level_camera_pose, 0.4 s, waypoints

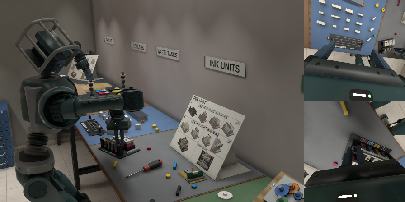R -184 628 1521, 2 100 -3, -98 3 19, 15. L -395 384 1978, 36 93 -1, 37 -16 -91, 110. Base. Camera 703, -1 27 96, 100 4 0
R454657630502600497402503519015 L401596745536593499537484409110 B500500500

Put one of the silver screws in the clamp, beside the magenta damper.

R454657630499600500402500519015
